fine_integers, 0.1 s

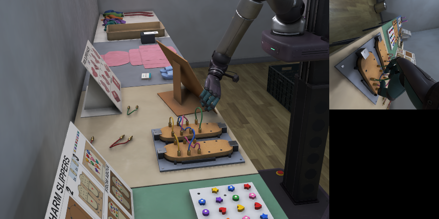R 475 186 99, 61 4 -79, -7 100 0, 12, tips 17 28 107, 18 67 108, 6 43 74, -10 40 66, -21 39 60. Base. Camera 758 1440 689, -9 -90 -42, -99 12 -4
47508,18605,9856,-849,24848,270,1236,1722,2759,10673,1758,6653,10765,583,4336,7381,-989,3998,6581,-2143,3912,5964,0,0,0

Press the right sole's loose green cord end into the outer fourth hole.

48685,17526,11501,2430,25597,-189,1278,1718,2751,10673,1694,6679,10775,578,4348,7405,-993,3988,6578,-2140,3927,5969,14,1,1
